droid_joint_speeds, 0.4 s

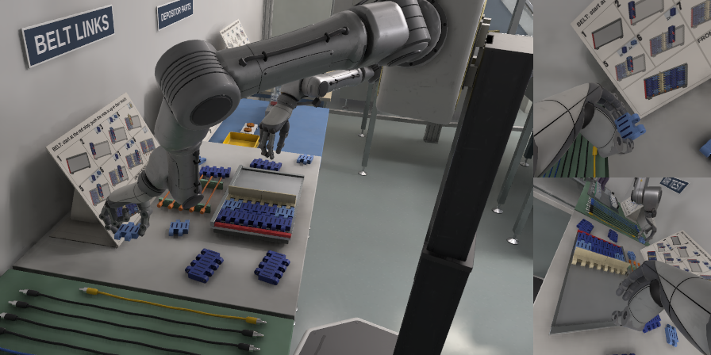R joints 27 47 -62 125 47 -53 -3, 446 -84 120, 1 1 -100, 25 97 1, 29, tips 15 28 134, 26 73 135, 7 73 135, -11 43 71. L joints 57 69 -111 99 3 -44 127, 596 423 81, 5 2 -100, -94 -34 -5, 45, tips 13 -19 134, 26 -80 135, 7 -81 135, -11 -46 60. Torso joints 940. Base. Camera -55 1087 729, 36 -80 -48, -90 -44 6

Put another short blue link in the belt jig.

[-0.24, 0.22, 0.40, -0.12, -0.15, 0.07, 0.50, 0.72, 0.000, 0.000, 0.000, 0.000, 0.000, 0.000, 0.000, 0.000, 0.000, 0.000, 0.000, 0.000, 0.10, -0.31, -0.05, 0.49, 0.09, -0.72, 0.09, 0.71, 0.000, 0.000, 0.000, 0.000, 0.000, 0.000, 0.000, 0.000, 0.000, 0.000, 0.000, 0.000, -0.001, 0.000, 0.000, 0.000]
